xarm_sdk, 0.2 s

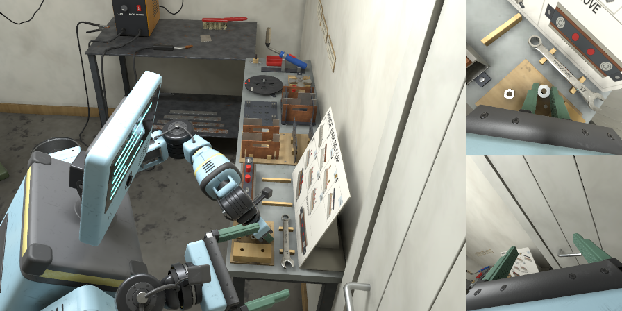R 413 -342 1260, 99 8 -7, 5 -96 -29, 110. L 598 44 846, 49 8 -87, 18 -98 0, 24. Base. Camera 212 -747 1827, 26 75 -61, 95 -32 1
right.set_servo_cartesian([412.8, -341.6, 1259.9, -103.8, -72.9, -72.4])
right.set_gripper_position(850)
left.set_servo_cartesian([597.8, 43.9, 846.2, 179.7, -30.0, 10.3])
left.set_gripper_position(182)
base.move(0.0, 0.0, 0.0)

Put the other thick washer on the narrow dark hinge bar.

left.set_servo_cartesian([597.9, 45.0, 861.2, 179.7, -30.0, 10.0])
left.set_gripper_position(3)
